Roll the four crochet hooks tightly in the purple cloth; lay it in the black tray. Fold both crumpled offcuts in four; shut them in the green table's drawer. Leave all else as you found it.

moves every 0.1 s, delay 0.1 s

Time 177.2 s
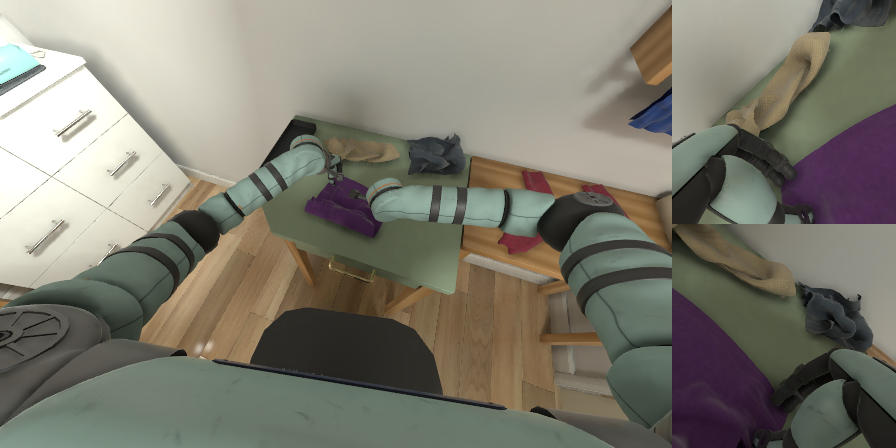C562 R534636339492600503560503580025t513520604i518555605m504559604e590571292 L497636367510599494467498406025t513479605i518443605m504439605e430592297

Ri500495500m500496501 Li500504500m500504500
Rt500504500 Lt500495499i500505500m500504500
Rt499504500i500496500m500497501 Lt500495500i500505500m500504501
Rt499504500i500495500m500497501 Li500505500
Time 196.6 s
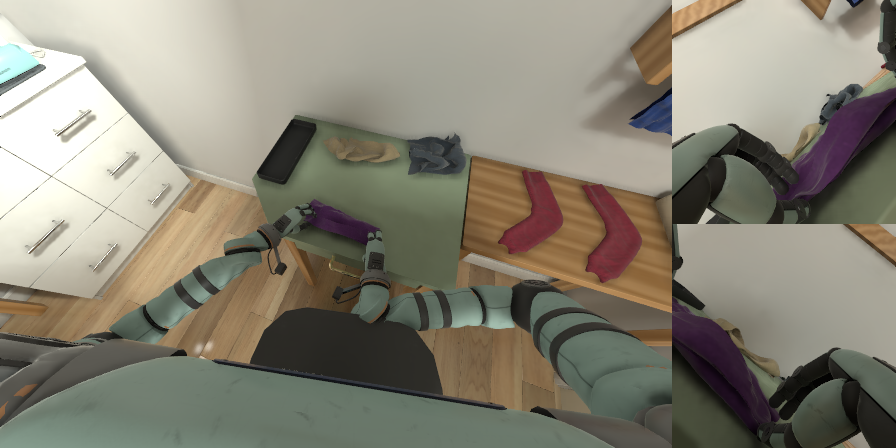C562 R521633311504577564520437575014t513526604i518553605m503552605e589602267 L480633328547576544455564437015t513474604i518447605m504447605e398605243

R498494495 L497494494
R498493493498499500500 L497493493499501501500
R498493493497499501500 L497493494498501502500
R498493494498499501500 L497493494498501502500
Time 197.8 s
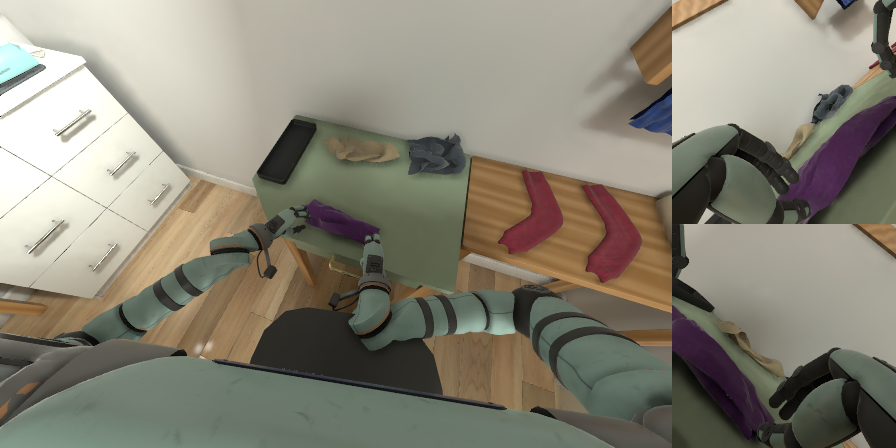C562 R519628306502581559518442580014t513526604i518553605m503552605e589603265 L477628323544581538450558435015t513474604i518447605m504447605e392600243

R501495500498500501500t500503500i500498500m500497500 L507492502496500502500t500498500i500502500m500502500
R501492502496500502500t500505500i500495500m500495500 L515485505493499505500t500496500i500504500m500504500
R501492503496500502500 L518483506491499507500t500496500i500504500m500504500
R502492503496500502500t500504499i500497499m501498499 L518484506491499507500t500499500i500501500m500499500
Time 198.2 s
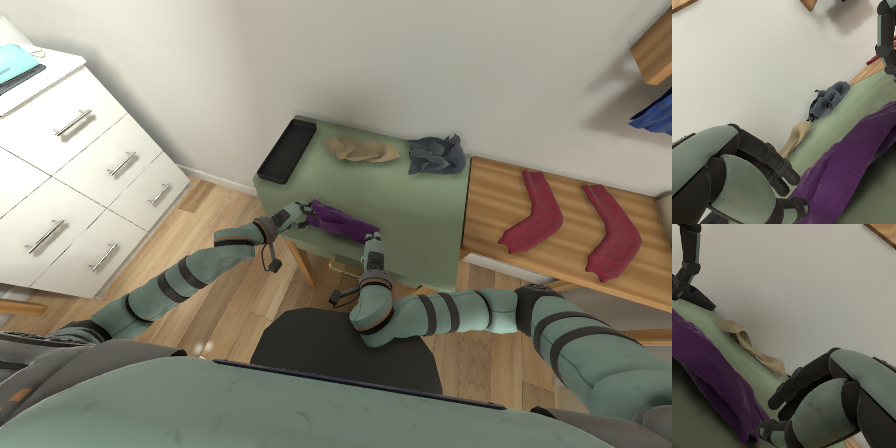C562 R519627307500583556519445582008t513529605i518550605m503549606e589603265 L481625325540586533448550431010t513472604i518450605m504450605e394600248

R502492503496500502500t500501500i500498500m500499500 L517490505492500506500t500496499i500503499m500501500
R501492503496500502500 L516497504493501506500t500499500i500502500m500502500
R501492502497500502500 L516500504494501506500t500499500i500501500m500501500
R501492502497500502500 L516500504494501505500t501495498i500503499m500502499
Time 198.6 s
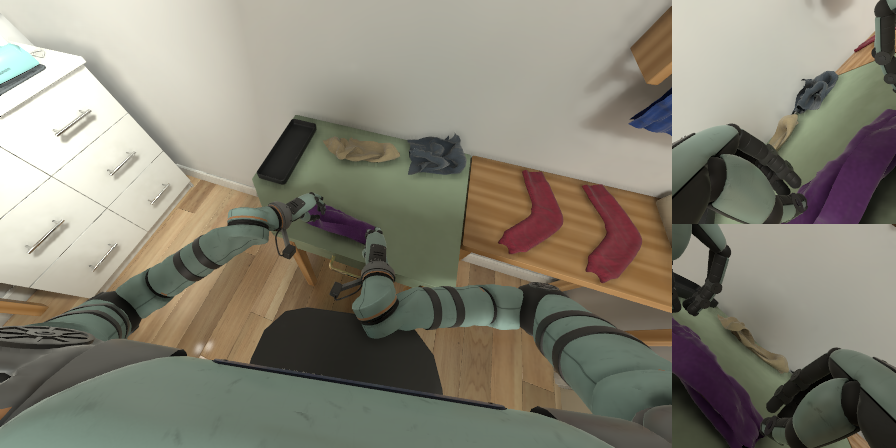C562 R519624308498586550520451585004t513531604i518548605m503548606e590602265 L488623327531592522444537426005t513469604i518452605m504451605e399602260

R501494504496500502500 L516501504494501505500t500500501i500500501m500501500
R500496505496499502500 L515501504494501505500t500499500i500501500
R500496505496499502500 L510504502t500496499i499503499m500502500
R500497505496499502500 L504507500499500501500t500501500i500499500m500500501
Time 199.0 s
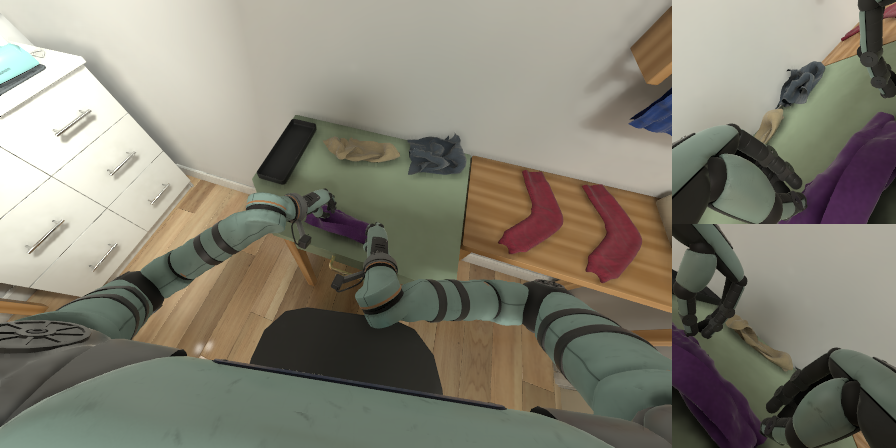C562 R519622310495589545521457588004t513531604i518547605m503547606e591601266 L494624329525596513441526424003t513468604i518453605m504452605e406602270

R499497505496499502500 L500508498
R499497504496499502500e502494507 L499508497m500499500
R500497505496500502500e502493507 L499506496
R501497505496500501500 L498505494
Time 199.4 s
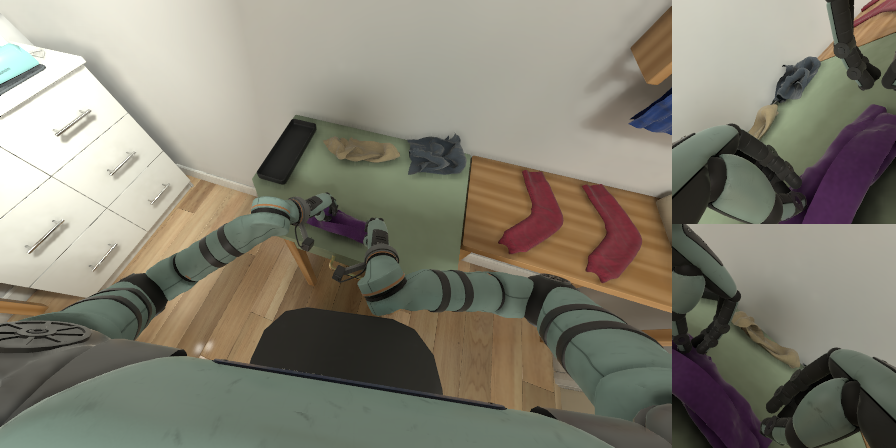C562 R519621312492592539521463591004t513531604i518547605m503547606e592599269 L495628328525596513441525423004t513469604i518452605m504452605e407603269

R500497505496499501500 L497504493
R500498504496499502500 L496503492
R500498502 L495503491
L494504490
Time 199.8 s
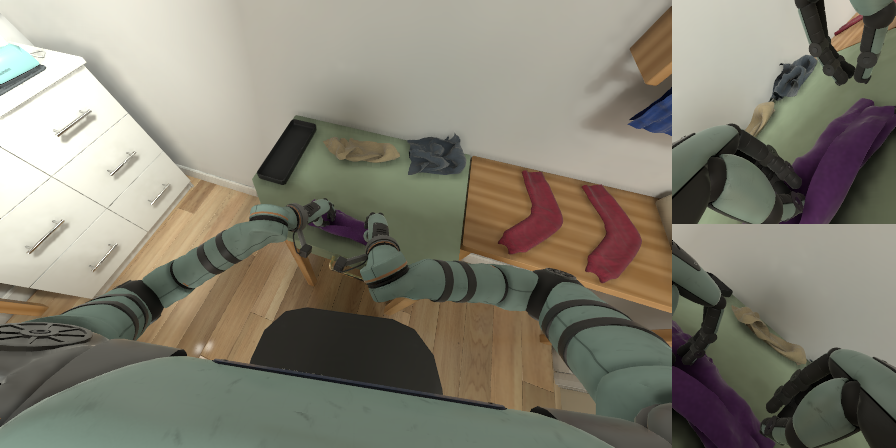C562 R519621315489594533521470593004t513531604i518547605m503547606e592597270 L493630326525596513441525423004t513469604i518452605m504452605e406604266

L493505490
L493505491
L491504494500498500500
L489503499499497499500
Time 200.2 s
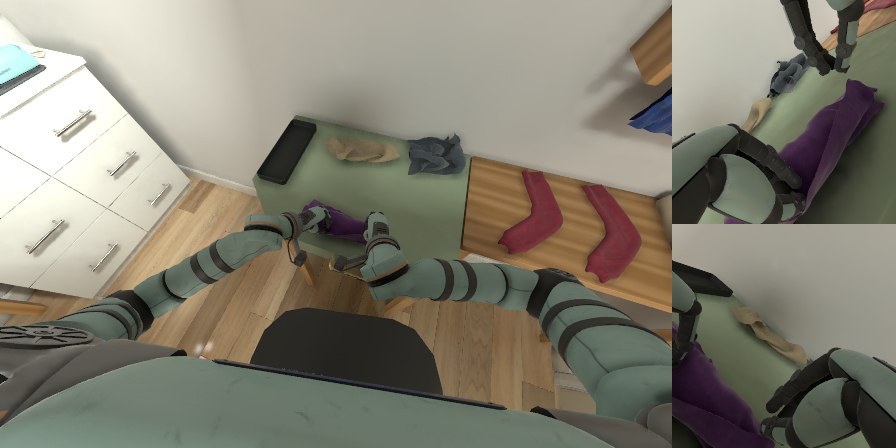C562 R519621315489594533521469593004t513531604i518547605m503547606e592597271 L490633322525596513441525423004t513469604i518452605m504452605e403604261

L490501504500497499500
L492499508500497500500
L493497510500497500500
L493497510500498499500
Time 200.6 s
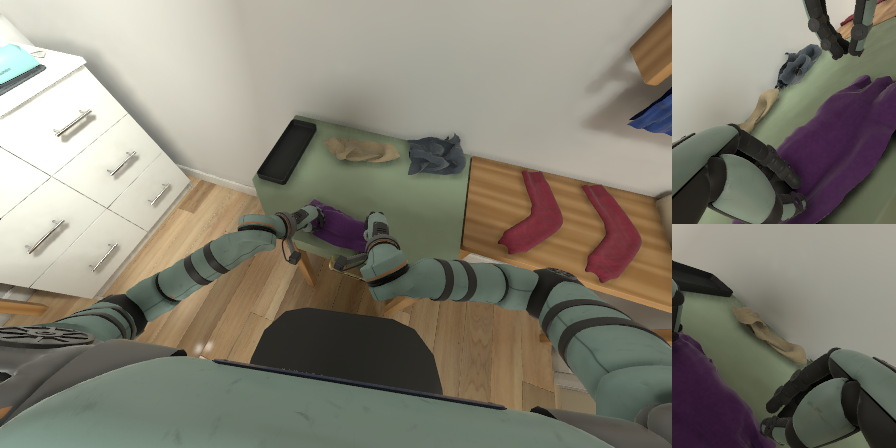C562 R519621315489594533521469593004t513531604i518547605m503547606e593597271 L486634325525596514445525420004t513469604i518452605m504452605e401603259

L493498508500498499500
L492498506
L492498504500499500500e494494504
L493498504500498500500e495495504
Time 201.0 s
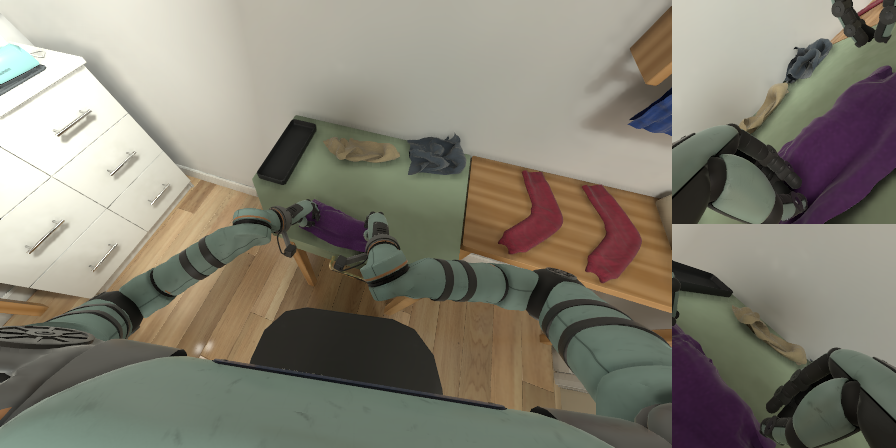C562 R519621315489594533521469593004t513531604i518547605m503547606e592597271 L482633328526596514447526419004t513469604i518452605m504452605e399602260

L493498504e496496502
L493498504500499500500
L494499500
L494500497
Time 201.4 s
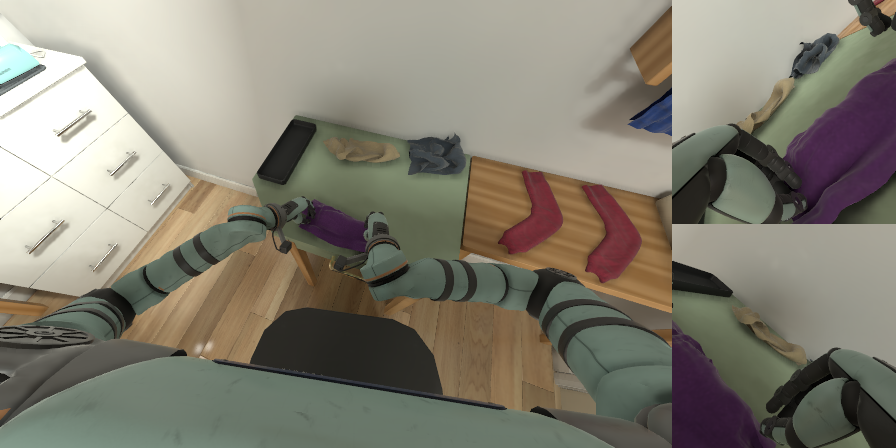C562 R519621315489594533521469593004t513531604i518547605m503547606e592597271 L479633330525596514449526418004t513469604i518452605m504452605e397600261

L494500495
L495500494
L495500493
L495500492
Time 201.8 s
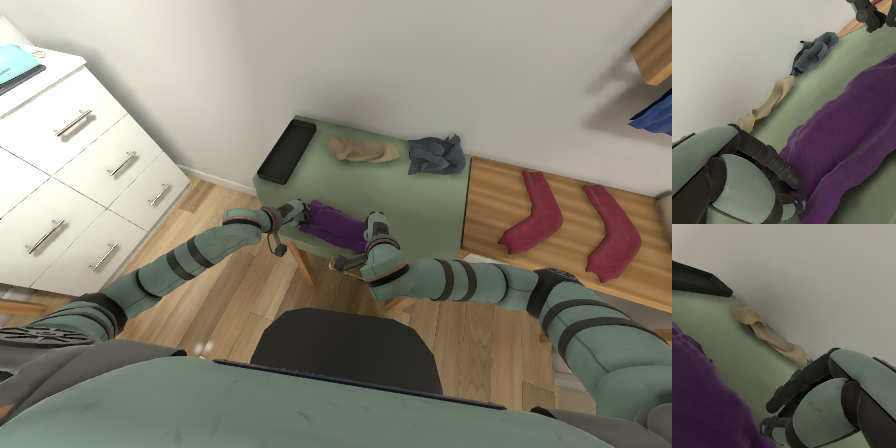C562 R519621315489594533521469593004t513531604i518547605m503547606e593597271 L477634328525596514449526418004t513469604i518452605m504452605e395599259

L495499491
L495498491
L496492494499500499500
L498485497499500498500
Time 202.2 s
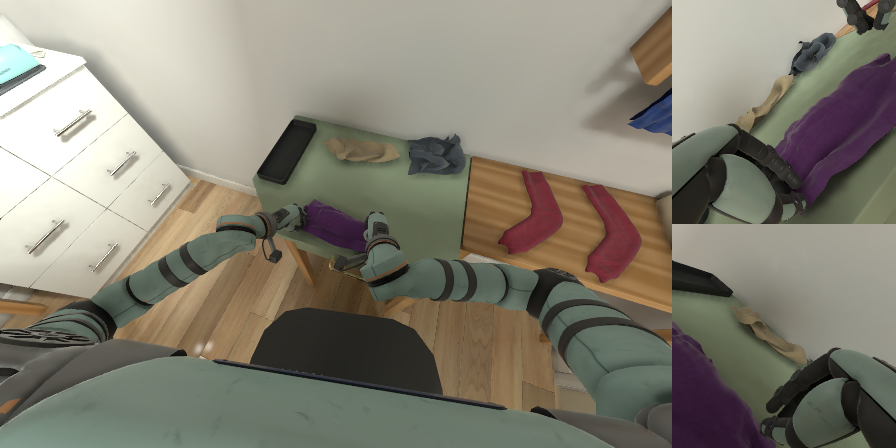C562 R519621315489594533521469593004t513531604i518547605m503547606e593597271 L474634325526596514449526418004t513469604i518452605m504452605e392598255

L499482499499500498500
L499483499499500498500
L500489499
L500495499
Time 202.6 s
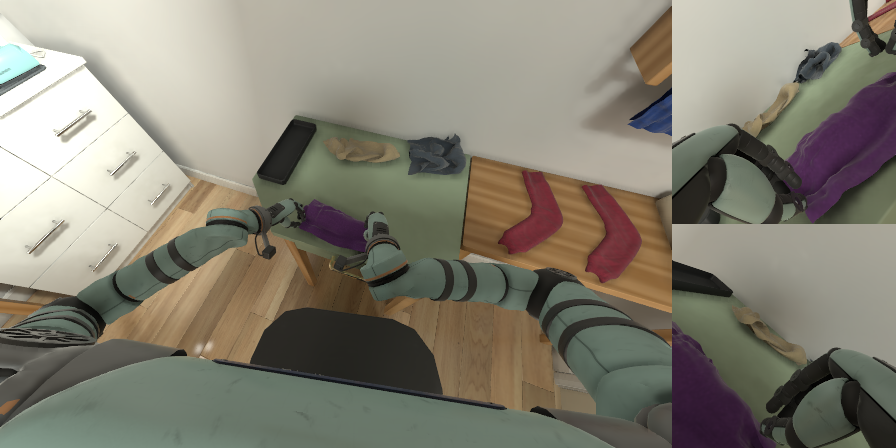C562 R519621315489594533521469593004t513531604i518547605m503547606e593597271 L474627324529595513450526417004t513469604i518452605m504452605e390595256

hold
hold
R508495498498500499500t500498500i500503500m500503500 L506495500499500502500t500504500i500497500m500497500
R515491498495499499500t500492500i500509500m500509500 L511492501498499503500t500509500i500491500m500491500
